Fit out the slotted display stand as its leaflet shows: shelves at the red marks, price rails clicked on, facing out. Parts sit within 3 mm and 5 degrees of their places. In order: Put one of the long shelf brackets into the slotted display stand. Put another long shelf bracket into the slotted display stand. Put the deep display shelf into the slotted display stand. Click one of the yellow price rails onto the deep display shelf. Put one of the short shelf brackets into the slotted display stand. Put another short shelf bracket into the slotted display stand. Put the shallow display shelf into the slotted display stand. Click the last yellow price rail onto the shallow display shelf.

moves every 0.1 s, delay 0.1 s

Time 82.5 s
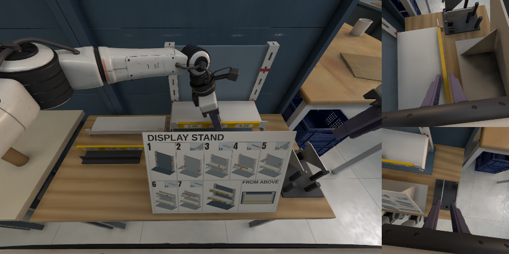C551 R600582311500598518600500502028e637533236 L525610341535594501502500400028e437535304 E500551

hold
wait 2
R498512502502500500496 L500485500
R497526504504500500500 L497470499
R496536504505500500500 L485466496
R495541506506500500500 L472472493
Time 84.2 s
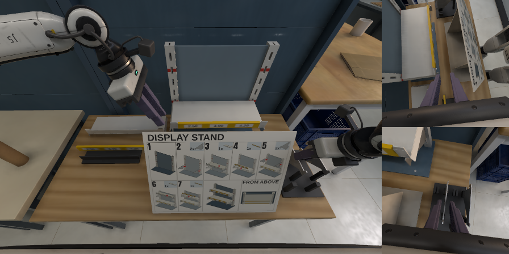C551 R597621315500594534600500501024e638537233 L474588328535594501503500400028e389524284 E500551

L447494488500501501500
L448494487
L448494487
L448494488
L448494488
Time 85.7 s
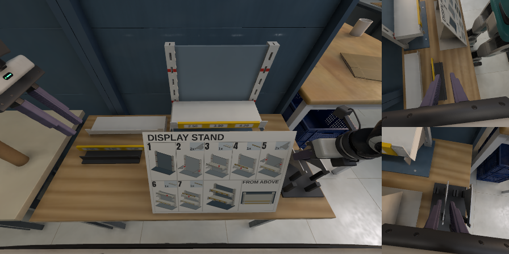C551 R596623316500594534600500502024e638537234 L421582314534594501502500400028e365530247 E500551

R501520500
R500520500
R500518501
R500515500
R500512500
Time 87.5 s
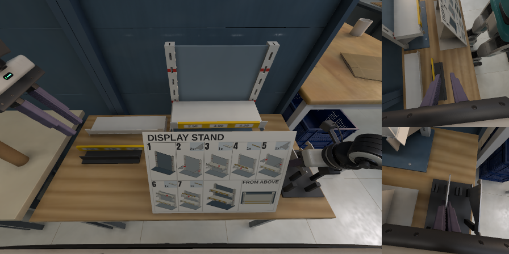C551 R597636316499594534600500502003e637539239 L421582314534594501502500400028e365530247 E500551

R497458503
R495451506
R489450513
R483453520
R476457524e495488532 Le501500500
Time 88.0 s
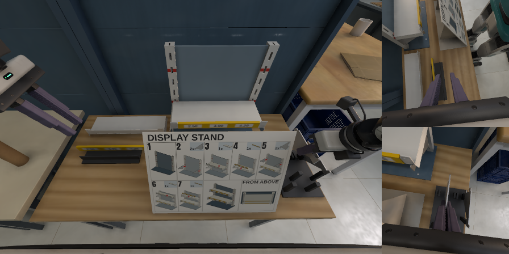C551 R594614318499594534600500502003e638536235 L421582314534594501502500400028e365530247 E500551

R473460526e491483538
R470462526 L500500500e501496500
R466466524 Le500496499
R460471522501500500500
R455476518
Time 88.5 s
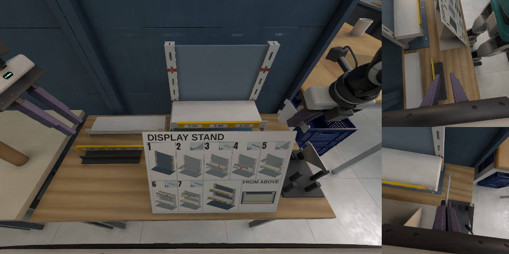C551 R578592332499594533600500502003e632528256 L421581315534594501502501400028e365529247 E500551

R451483514
R448489511
R447493508e467485537
R447495507
R446497507
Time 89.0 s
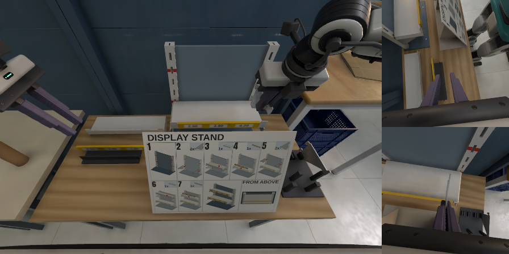C551 R551584339500594534600500502003e616520278 L421581314534594501502500400028e365529247 E500551

R446498506
R446498506
R446499506
R446499506
R446499507
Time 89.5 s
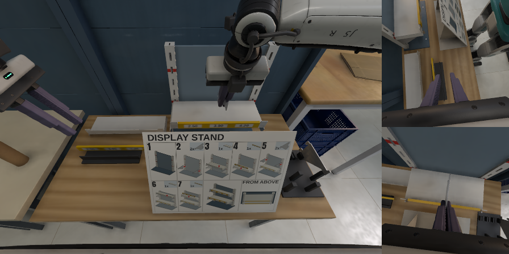C551 R521583342500594534600500502003e592516295 L421581314534594501502500400028e365529247 E500551

R447499508501500500500e449497514
R447499510e448498510
R449498515e449501506
R454498519
R468499522
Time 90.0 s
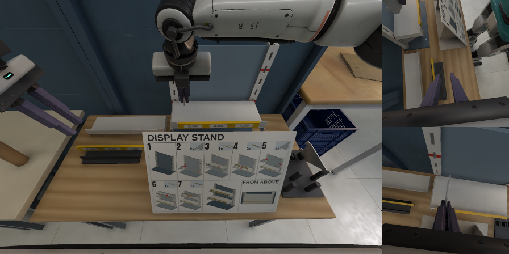C551 R492583347500594533600499502003e563516302 L421582314534594501502500400028e365529247 E500551

R483499522
R495499515
R500499506
hold
hold
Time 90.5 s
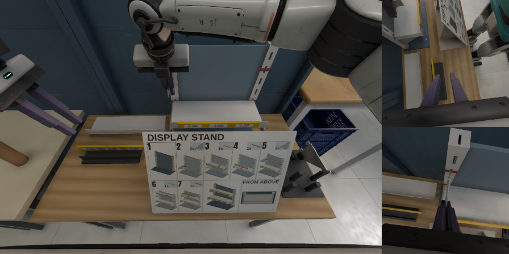C551 R482583355500594534600500502003e551518302 L421581314534594501502500400028e365529247 E500551

hold
hold
R500499501
R500499503
R500499504
R500499505501500501500
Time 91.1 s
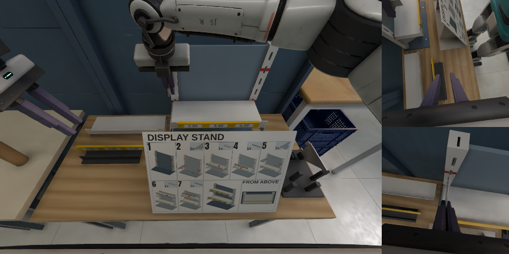C551 R482582356500594534600500502003e551518302 L421581314534594501502500400028e365529247 E500551

R500499505
R501499505
R500499505
R500500505
R500500505
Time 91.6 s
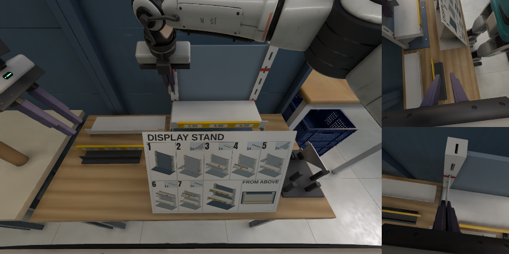C551 R482582359499594535600500502003e550518302 L421581314534594501502500400028e365529247 E500551

R500500505
R500500504
R500501503
R500503502
R500505501
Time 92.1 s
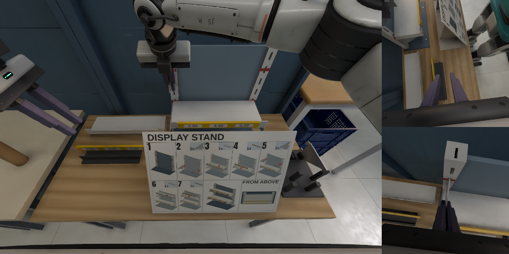C551 R482583361499594534600500502003e549519302 L421581314534594501502500400028e365529247 E500551

R500505501
R500505501
R500504501
R500504501
R500503501
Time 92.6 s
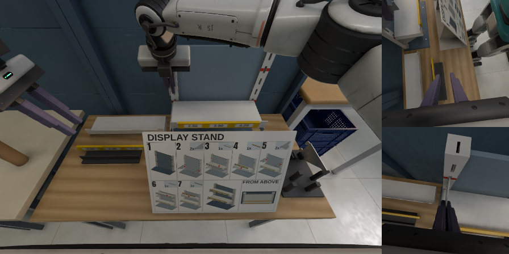C551 R482585361499594534600500502003e549521302 L421581314534594501502500400028e365529247 E500551

hold
hold
R500501501
R500500501500500500529
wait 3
R500500500
hold
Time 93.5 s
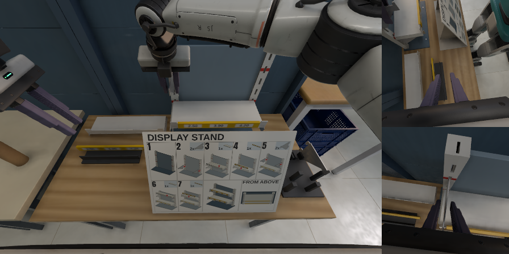C551 R482586361499594535600500502032e549521302 L421581314534594501502500400028e365529247 E500551

hold
hold
R500484499
R501468498
R504460496
R509463495
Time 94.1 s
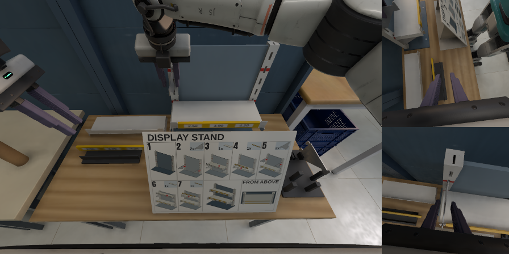C551 R482576361499594535600501502032e549517302 L421581314534594501502500400028e365529247 E500551

R522475492
R535489488
R544500486
R548508485499500500493
R549513484
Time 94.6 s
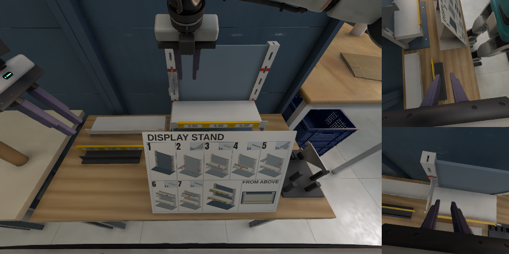C551 R499568355499594535600501502032e565511301 L421581314534594501502500400028e365529247 E500551

R549515484
R549517485
R549518485
R548518485
R547517484e541506477
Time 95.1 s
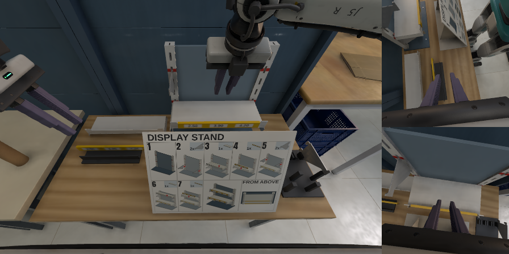C551 R526576347498594535600501502025e594515294 L421581314534594501502500400028e365529247 E500551

R548517484e538508475
R548516485
R548517485
R547517485
R547517485
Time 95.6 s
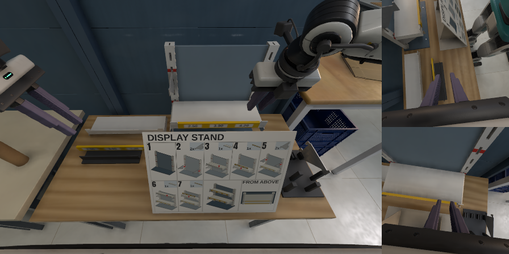C551 R553586338498594535600501502025e617521279 L421581314534594501502500400028e365529247 E500551

R548516485
R547517484
R547517484
R547517484
R546518484
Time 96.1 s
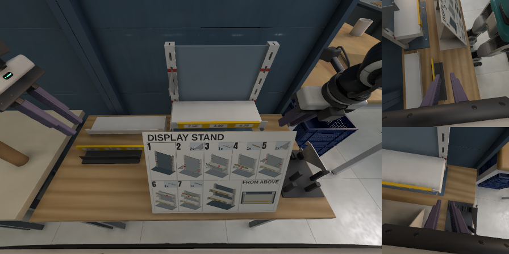C551 R579595330498594535600501502025e632530256 L421581314534594501502500400028e365529247 E500551

R546519483
R545520482
R544521482
R543523483500500499500
R540527485
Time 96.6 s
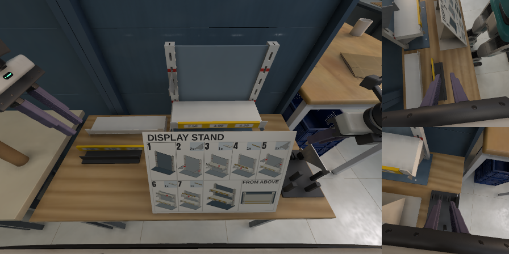C551 R602605322498594534600501502025e638536232 L421581314534594501502500400028e365529247 E500551

R534531487
R521530492
R509524497
R502514499
hold
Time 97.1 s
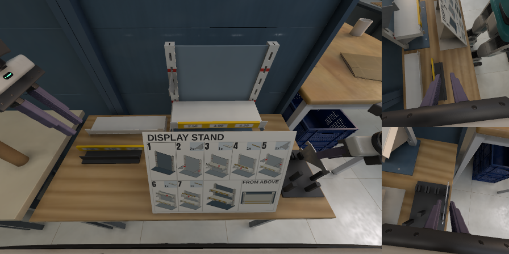C551 R617621316499594534600500502025e638537223 L421581314534594501502500400028e365529247 E500551

hold
hold
hold
R500509501
R500518501499501500500
R500524500
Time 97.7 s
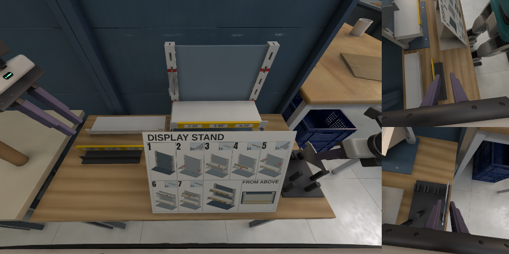C551 R617623316499594534600500502025e638537224 L421581315534594501502500400028e365529247 E500551

R501525500
R500523500
R500518500
R500510500
hold
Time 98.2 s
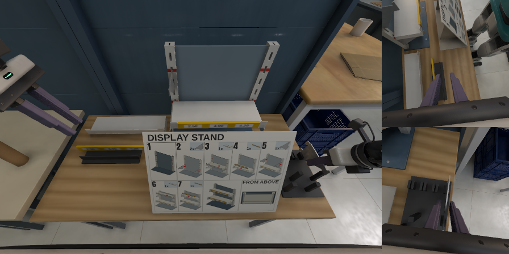C551 R617636316500594534600500501025e638537230 L421581314534594501502500400028e365529247 E500551

hold
R500500500500500500475
hold
hold
hold
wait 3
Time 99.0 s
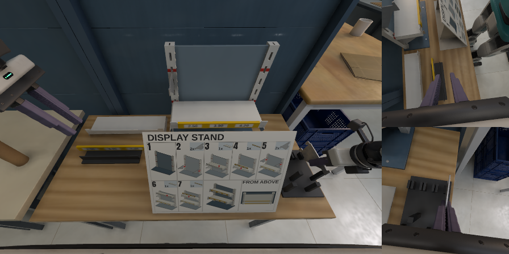C551 R617636316500594534600500501003e638537230 L421581314534594501502500400028e365529247 E500551

hold
R500487500
R500474500
R497462502
R493457505
R483458511
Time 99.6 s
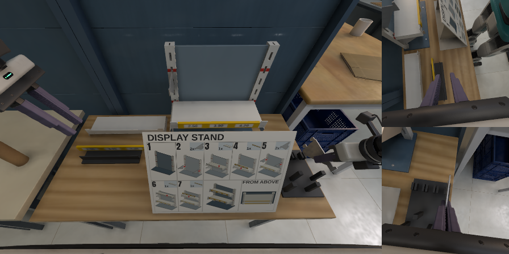C551 R616626316500594534600500501003e638537226 L421581314534594501502500400028e365529247 E500551

R473462517
R467466522
R464469524
R463471525501500500500
R463473525
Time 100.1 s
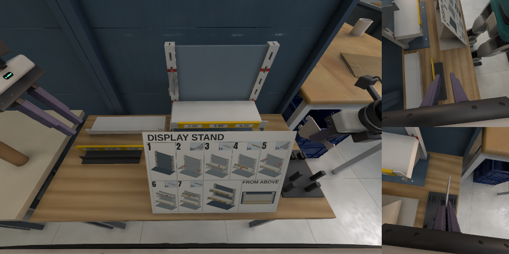C551 R602605326500594533600500501003e637536237 L421581314534594501502500400028e365529247 E500551

R462474525e489490541
R462475526e485487543
R463475527
R464475529
R466477532
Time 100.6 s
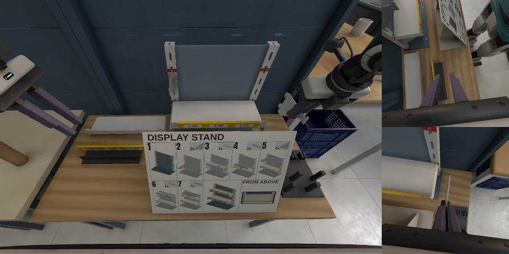C551 R581591340500594534600500501003e630530260 L421581314534594501502500400028e365529247 E500551

R470480533
R480486530502499500500
R489492524
R496497514
hold
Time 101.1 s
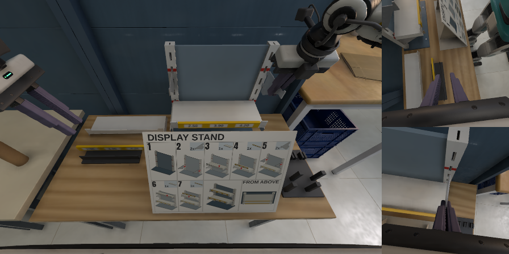C551 R567582356500594534600500502003e618526278 L421581314534594501502500400028e365529247 E500551

hold
R500500499500500500500
R500500500
R500500502
R501500503499500500500
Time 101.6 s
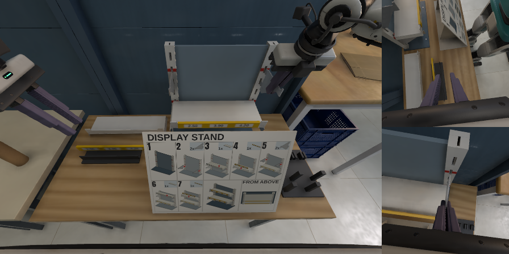C551 R567582357500594535600500502003e618526279 L421581314534594501502500400028e365529247 E500551

R501500504
R500499505
R500499505
R500499505
R500500505
